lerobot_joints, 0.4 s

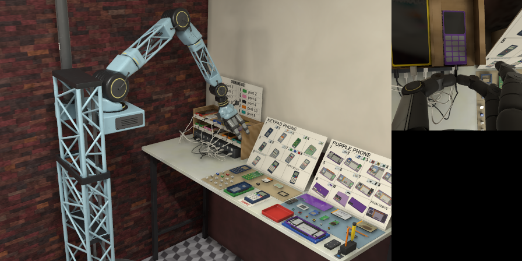R joints -13 54 -12 100 18 7 81, 833 17 177, 36 -9 -93, -5 -100 8, 0, tips 0 -14 158, 30 94 176, 0 9 161, -30 95 176. Torso joints 765. Camera -784 -1840 1063, 55 76 -34, 81 -58 1
{"j1.pos": -12.7, "j2.pos": 53.5, "j3.pos": -12.3, "j4.pos": 99.8, "j5.pos": 18.4, "j6.pos": 7.0, "j7.pos": 81.2, "grip.pos": 0, "thumb_x.pos": 0.0, "thumb_y.pos": -13.9, "thumb_z.pos": 158.0, "index_x.pos": 30.3, "index_y.pos": 94.4, "index_z.pos": 176.0, "middle_x.pos": 0.0, "middle_y.pos": 8.8, "middle_z.pos": 161.0, "ring_x.pos": -30.3, "ring_y.pos": 94.5, "ring_z.pos": 176.0, "t1.pos": 764.8}

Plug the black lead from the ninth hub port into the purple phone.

{"j1.pos": -12.8, "j2.pos": 54.0, "j3.pos": -12.6, "j4.pos": 98.8, "j5.pos": 18.4, "j6.pos": 7.6, "j7.pos": 81.2, "grip.pos": 0, "thumb_x.pos": 0.0, "thumb_y.pos": -2.8, "thumb_z.pos": 151.9, "index_x.pos": 30.3, "index_y.pos": 94.6, "index_z.pos": 175.7, "middle_x.pos": 0.0, "middle_y.pos": -10.1, "middle_z.pos": 148.0, "ring_x.pos": -30.3, "ring_y.pos": 94.9, "ring_z.pos": 175.7, "t1.pos": 764.8}
